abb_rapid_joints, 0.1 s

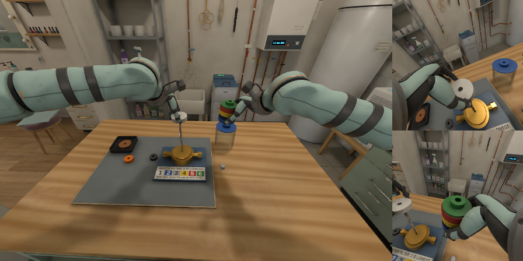R joints 85 63 -55 106 87 -68 111, 578 -89 237, 11 63 -77, 99 -17 0, 48, tips 12 8 104, 17 69 105, 3 69 105. L joints 110 57 -83 96 96 -69 107, 598 72 229, 7 -38 -92, -99 -16 -1, 33, tips 12 -7 105, 12 -68 105, 5 -37 53. Torso joints 237. Base. Head 1 28. Camera 157 2 487, 81 2 -59, 2 -100 0
T_ROB_R: MoveAbsJ [85.1,63.2,-55.0,106.3,86.8,-68.5,110.7], vmax, fine, tool0;
T_ROB_R: g_MoveTo 48.1;
T_ROB_R: Set_thumb [11.7,8.4,104.4];
T_ROB_R: Set_index [17.3,68.7,105.3];
T_ROB_R: Set_middle [2.9,69.5,105.4];
T_ROB_L: MoveAbsJ [109.6,57.3,-83.2,95.9,95.7,-69.5,106.5], vmax, fine, tool0;
T_ROB_L: g_MoveTo 32.9;
T_ROB_L: Set_thumb [12.1,-7.5,104.6];
T_ROB_L: Set_index [12.3,-68.5,105.1];
T_ROB_L: Set_middle [5.3,-37.5,52.8];
Set_torso [236.8];
Set_base [0.0,0.0,0.0];
Set_head [1.4,28.4];

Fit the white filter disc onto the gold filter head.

T_ROB_R: g_MoveTo 33.6;
T_ROB_R: Set_thumb [13.1,31.2,100.5];
T_ROB_R: Set_index [16.6,54.6,103.3];
T_ROB_R: Set_middle [3.5,61.1,104.2];
T_ROB_L: MoveAbsJ [109.2,57.2,-83.3,96.0,95.2,-69.2,106.7], vmax, fine, tool0;
T_ROB_L: g_MoveTo 17.6;
T_ROB_L: Set_thumb [13.0,-27.6,102.4];
T_ROB_L: Set_index [14.7,-49.0,101.4];
T_ROB_L: Set_middle [5.3,-37.5,52.7];
Set_base [0.0,-0.1,0.0];
